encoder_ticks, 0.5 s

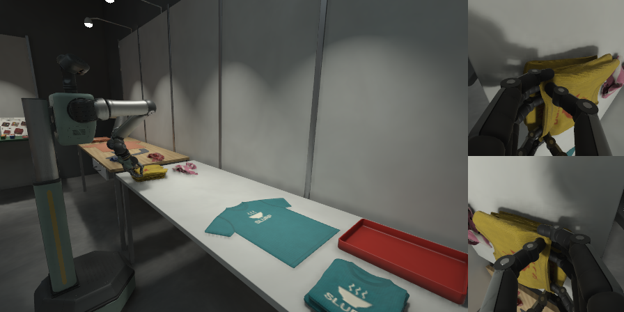R joints 97 -6 -134 128 -68 -46 46, 380 -42 59, 50 6 -87, -87 3 -50, 4, tips 0 -9 144, 23 -3 144, 0 13 147, -23 5 146. L joints 87 19 -128 133 -68 -57 19, 385 98 59, 50 -10 -86, 86 -4 50, 3, tips 0 7 143, 23 2 144, 0 -14 146, -23 -7 146. Torso joints 783. Base. Camera -146 -1593 533, 66 72 -22, 74 -67 1
3148,1977,522,3506,1276,1530,2568,4,0,-9,144,23,-3,144,0,13,147,-23,5,146,3040,2263,596,3563,1270,1395,2263,3,0,7,143,23,2,144,0,-14,146,-23,-7,146,783,0,0,2048

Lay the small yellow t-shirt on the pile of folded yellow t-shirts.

3155,1981,535,3521,1270,1556,2576,0,0,3,139,23,-3,144,0,3,144,-23,0,144,3042,2251,605,3574,1242,1424,2303,0,0,-1,139,23,2,144,0,-8,144,-23,-3,144,783,0,0,2048
